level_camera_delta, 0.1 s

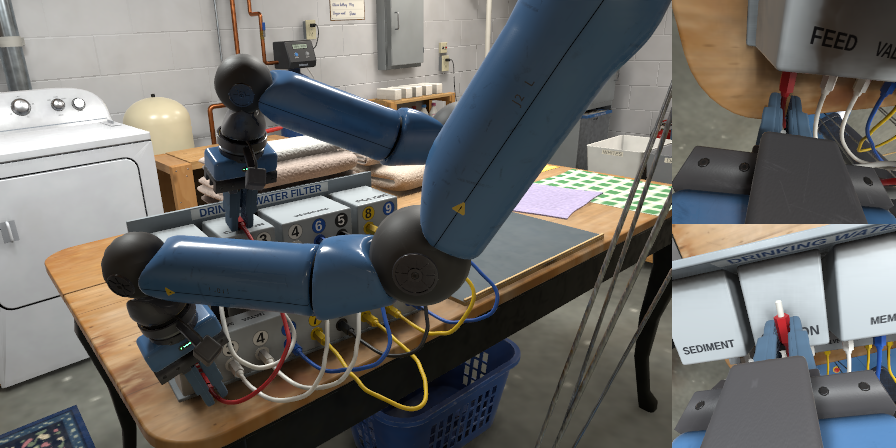R -165 259 784, -19 93 31, 86 0 52, 14. L -194 443 607, 20 95 24, 82 -30 49, 9. Base. Camera 485, -2 33 94, 100 5 0

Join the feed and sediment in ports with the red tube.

R502510500500500498486 L493499508501500501501 B500500500
